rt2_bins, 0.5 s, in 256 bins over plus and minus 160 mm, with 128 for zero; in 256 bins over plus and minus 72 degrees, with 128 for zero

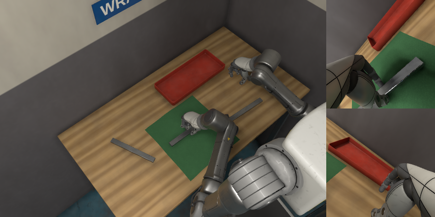R 560 -168 133, 0 0 -100, 99 14 0, 25, tips 14 22 134, 17 79 135, 7 47 80, -11 44 72. L 498 125 17, -3 21 -98, -99 -14 0, 10, tips 16 -32 134, 16 -68 136, 7 -48 67, -11 -46 60. Base. Camera -31 541 1269, 47 -25 -85, -51 -86 -3

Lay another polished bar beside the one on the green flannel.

0 128 128 128 128 128 128 193 128 128 128 128 128 128 128 128 128 128 128 128 128 128 128 128 128 128 212 127 134 128 128 123 128 128 129 130 128 129 130 128 128 128
